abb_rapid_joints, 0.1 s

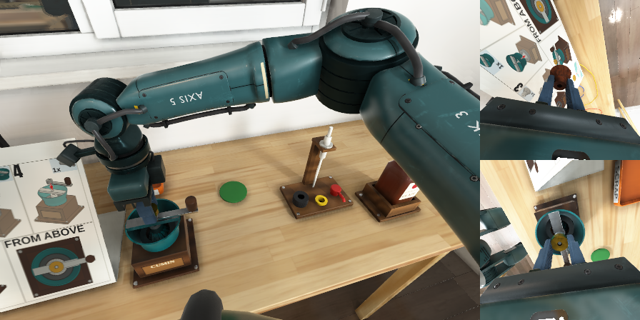R joints 106 -7 -103 81 -72 78 -11, 391 119 154, 0 0 -100, 99 10 0, 29. L joints 118 91 -94 125 -91 110 -92, 326 431 251, 13 21 -97, -84 54 0, 23. Torso joints 383. Base. Head -8 41. Camera 112 -12 500, 75 -10 -66, -14 -99 0
T_ROB_R: MoveAbsJ [106.0,-7.0,-103.3,81.4,-71.6,77.9,-11.2], vmax, fine, tool0;
T_ROB_R: g_MoveTo 28.9;
T_ROB_L: MoveAbsJ [118.2,91.2,-93.6,125.0,-90.9,110.5,-91.7], vmax, fine, tool0;
T_ROB_L: g_MoveTo 23.0;
Set_torso [383.4];
Set_base [0.0,0.0,0.0];
Set_head [-7.9,41.0];

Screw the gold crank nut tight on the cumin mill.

T_ROB_R: MoveAbsJ [107.5,-7.9,-105.0,80.4,-69.0,76.4,14.2], vmax, fine, tool0;
T_ROB_R: g_MoveTo 0.0;
T_ROB_L: MoveAbsJ [118.2,91.2,-93.6,124.8,-90.9,110.4,-91.8], vmax, fine, tool0;
T_ROB_L: g_MoveTo 0.0;
